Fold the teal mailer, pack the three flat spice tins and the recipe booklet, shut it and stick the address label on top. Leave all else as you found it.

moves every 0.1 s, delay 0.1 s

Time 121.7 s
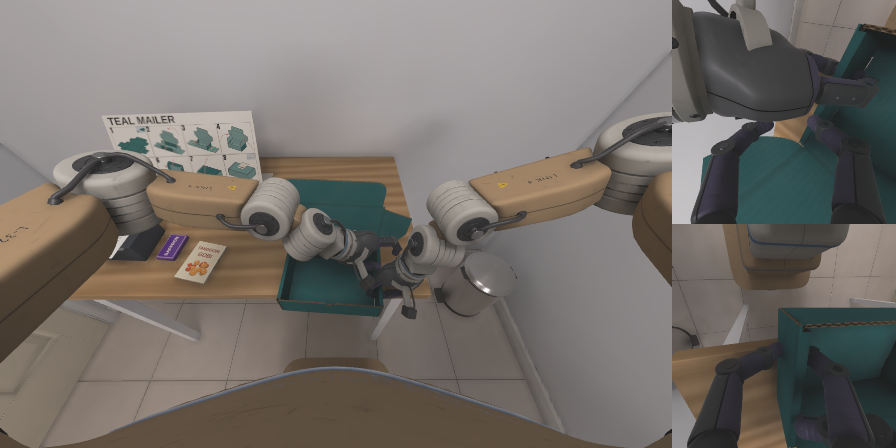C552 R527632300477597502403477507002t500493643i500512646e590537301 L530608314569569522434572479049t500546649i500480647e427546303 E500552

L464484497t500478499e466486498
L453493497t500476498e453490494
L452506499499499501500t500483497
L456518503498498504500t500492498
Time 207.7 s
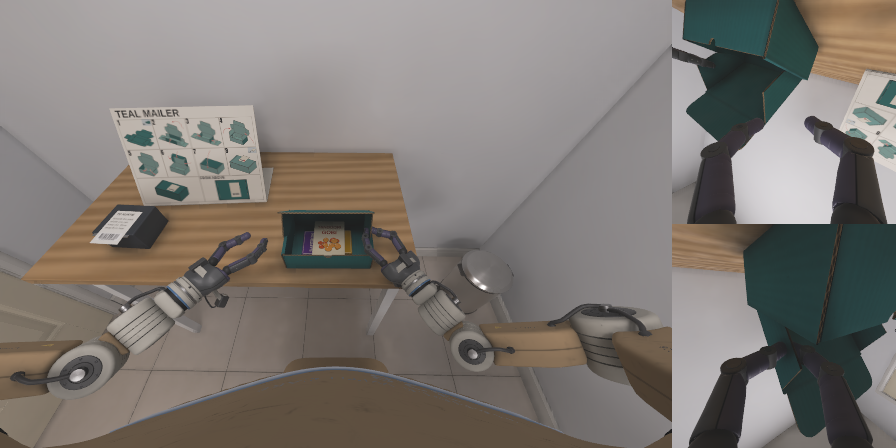C552 R523613334448498585415500448000t500496644i500508647e606589265 L452602322558518580423544546047t500532646i500468647e366563252 E500552

L498471503471503482500
L498471503471503482500
L498471503471502481500
L500472504471502481500
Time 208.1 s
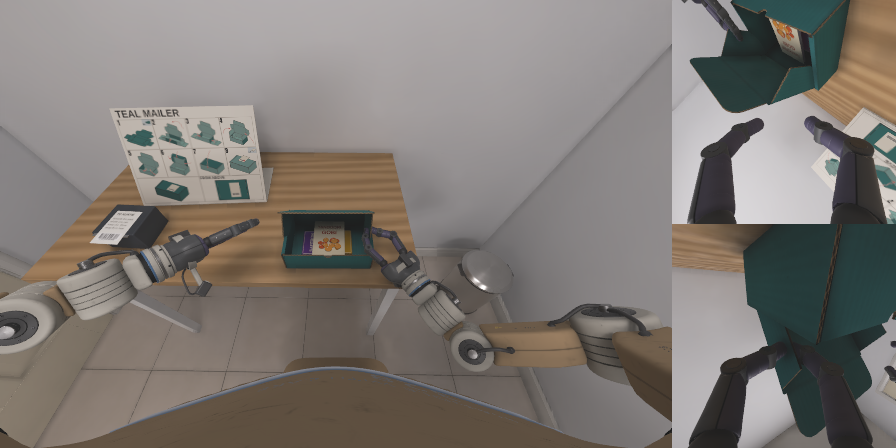C552 R523613334448498585415500448000t500496644i500508647e606589265 L452591323567532567440577522047t500532646i500468647e360546249 E500552

L502474506470503481500
L505477509470503482500
Ri500454457 L508478511470502482500
L512480513470502481500e507495525
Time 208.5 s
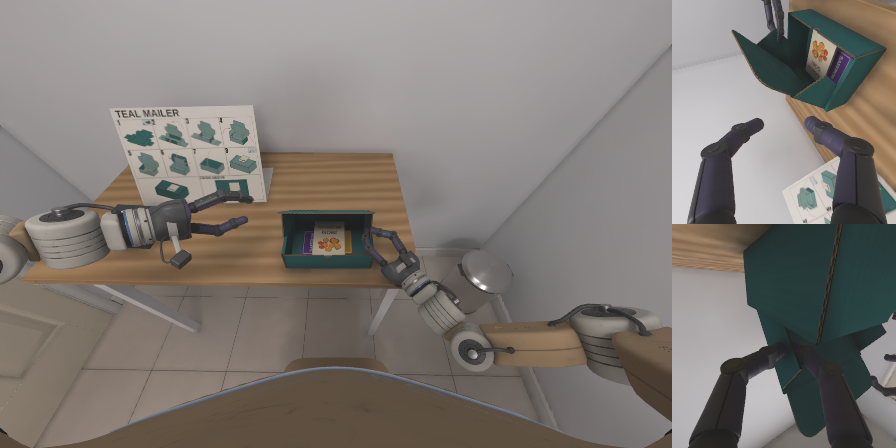C552 R523613334448498585415500448000t500496644i500508647e606589265 L454581327578538550464592486047t500532646i500468647e361541253 E500552

L516482515471502481500
L518483516471502482500
L521484517471502482500
L527485515472501482500
